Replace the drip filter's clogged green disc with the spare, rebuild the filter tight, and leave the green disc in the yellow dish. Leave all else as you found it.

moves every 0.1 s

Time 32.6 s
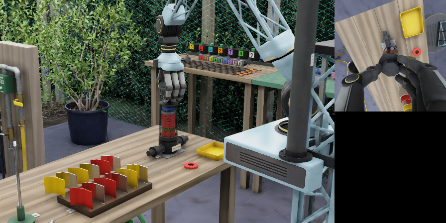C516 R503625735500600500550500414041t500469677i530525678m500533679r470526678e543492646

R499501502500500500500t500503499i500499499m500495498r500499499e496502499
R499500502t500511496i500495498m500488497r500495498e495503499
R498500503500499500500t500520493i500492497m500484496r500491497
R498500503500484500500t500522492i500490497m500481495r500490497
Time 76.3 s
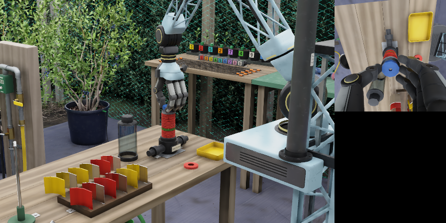C516 R503634734500600500567500426043t500466676i530528678m500533679r470528678e545493654

R500500500t500510497i500499499m500494498r500500499
Rm500493498
R499499500500495500500t500512497i500495499m500490498r500495499
R500499500500478500500i500495499m500489498
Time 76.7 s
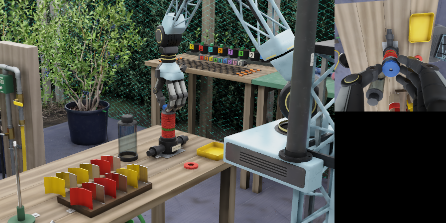C516 R503634735500600500571500430042t500469676i530526677m500533678r470526677e545493654

R500499499500461500500
R500499499500452500500t500511497i500497500m500487498r500497500
R500500499500450500500e518495514
R500500498500450501500m500487497
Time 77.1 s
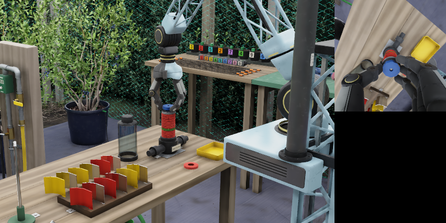C516 R503634734500600500600500491041t500469675i530522677m500534679r470523677e550491659

R501499498500451501500
R501500498500451500500
R501500499500451500500
R501500499499452501500
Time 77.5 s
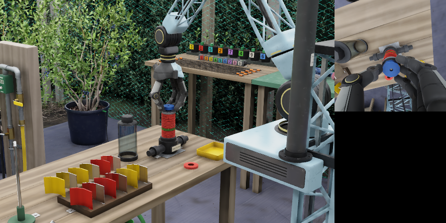C516 R503634734500600501581499558041t500469676i530522677m500534679r470523677e556490663

R501500499499453501500t500511497i500499500m500485497r500499500
R501500499499453500500
R501500499500452500500
R501500499500452501500
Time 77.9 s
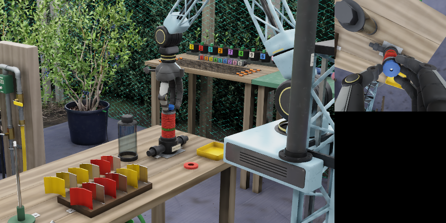C516 R503634733500600501525499597041t500470675i530521677m500534679r470522676e561489668

R501500500499453501500
R501500500499453500500
R501500500499453500500
R501500500499453500500
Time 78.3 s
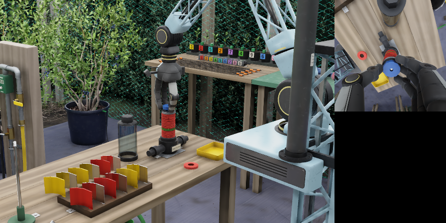C516 R504634734500600500459500591041t500470675i530521677m500534679r470522676e566489672

R500500500499452500500
R500500500499452500500
R500500500499453500500
R500500501500453500500
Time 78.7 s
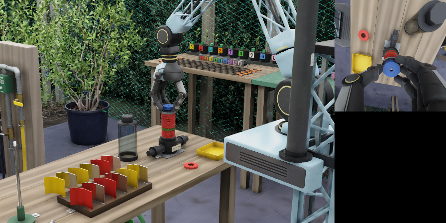C516 R504634734500600500410500544041t500470676i530521677m500534679r470522676e571490677

R500500500500451500500
R500500500499450500500e514504516
R500500501499451500500
R499500500499451500500
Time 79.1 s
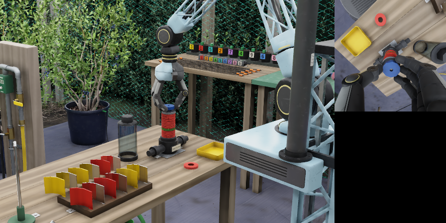C516 R504634735500600500403500474041t500470676i530521677m500534679r470522676e576491682

R499500500500451500500
R499500500500451500500
R499500500500451500500
R499500500500450500500
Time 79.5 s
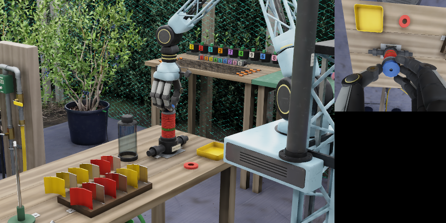C516 R503634735500600500444500417041t500469676i530521677m500533679r470522676e582493688

R499500499500450500500
R499501499500451500500
R499501499500451500500e516510519
R499500499500451500500
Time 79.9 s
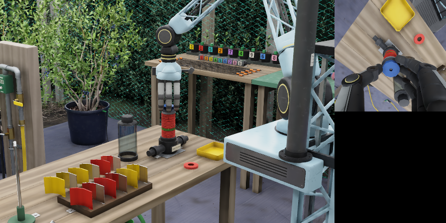C516 R503634735500600500512500401041t500469676i530521677m500533679r470522676e588496695

R499500499500451500500
R499501499500451500500
R499501499500451500500
R500501498499450500500
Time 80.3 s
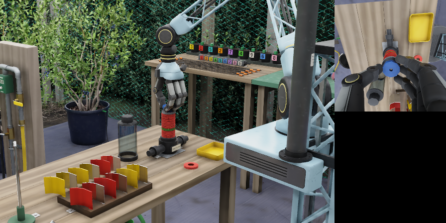C516 R503634735500600500574500433041t500469676i530521677m500533679r470522676e594501703

R499501498500455500500
R500500499500473500500
R500500499500490500500
hold
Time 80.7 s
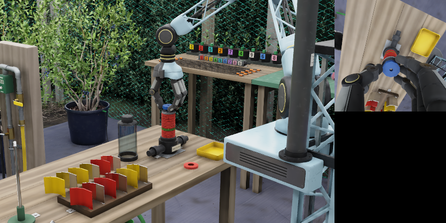C516 R502634735500600500593500462041t500470676i530521677m500533679r470522676e598505708

hold
hold
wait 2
Rt500505499m500492498e504503504
Rt500501500m500499500e506506507
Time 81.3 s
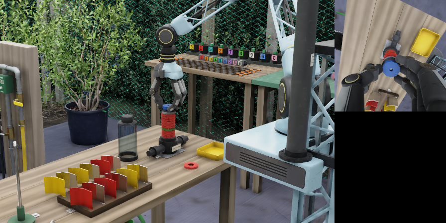C516 R502634735500600500592500462041t500469676i530521677m500534679r470522676e598505708

R501501499t500499500i500501500m500501500r500501500e507507508
Re506506507
Rt500499500i500502500m500501500r500502500
R501500500500504500500t500499500i500502500m500502500r500502500
